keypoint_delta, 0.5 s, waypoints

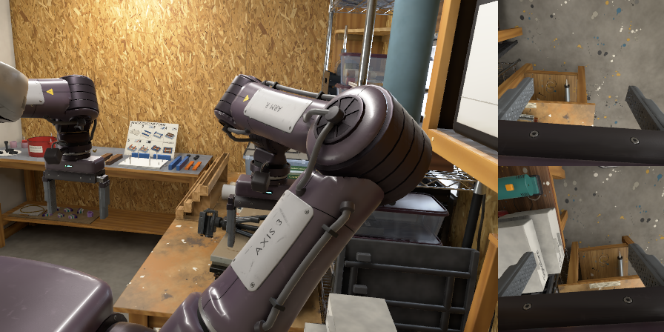R 46 329 664, -1 100 0, -99 -1 13, 110. L -357 348 819, 0 100 0, -99 0 13, 110. Base. Camera 861, 1 27 96, 100 -6 0

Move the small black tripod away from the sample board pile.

R498500503501500499501501499 L498501503501501499501500499 B527536482
